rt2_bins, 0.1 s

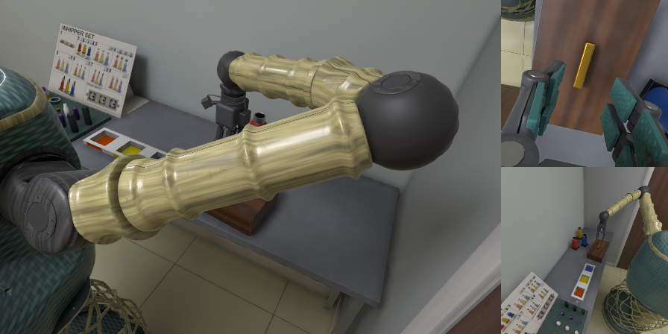R 522 -260 219, 2 1 -100, 100 -3 2, 50. Base. Camera -137 -627 765, 71 32 -63, 48 -87 10

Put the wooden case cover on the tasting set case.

1 128 128 128 128 128 128 141 128 128 128
